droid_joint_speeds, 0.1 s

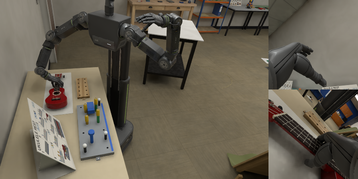R joints 37 53 -85 60 116 -72 -148, 306 -354 842, -3 11 -99, -72 69 10, 47, tips 13 13 105, 17 70 106, 3 73 105, -11 76 102, -24 78 90. L joints 0 63 74 120 115 -74 19, 312 381 1544, 56 -63 -53, -66 4 -75, 81, tips 13 10 103, 18 -89 104, 3 -90 105, -11 -90 102, -24 -88 86. Torso joints 935. Base. Camera 1207 812 1844, -73 -35 -58, -49 87 9

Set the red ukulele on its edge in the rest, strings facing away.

[0.00, 0.00, 0.00, 0.00, 0.00, 0.00, 0.00, 0.26, 0.000, 0.000, 0.000, 0.000, 0.000, 0.000, 0.000, 0.000, 0.000, 0.000, 0.000, 0.000, 0.000, 0.000, 0.000, 0.00, 0.00, 0.00, 0.00, 0.00, 0.00, 0.00, 0.00, 0.000, 0.000, 0.000, 0.000, 0.000, 0.000, 0.000, 0.000, 0.000, 0.000, 0.000, 0.000, 0.000, 0.000, 0.000, 0.000, 0.000, 0.000, 0.00]
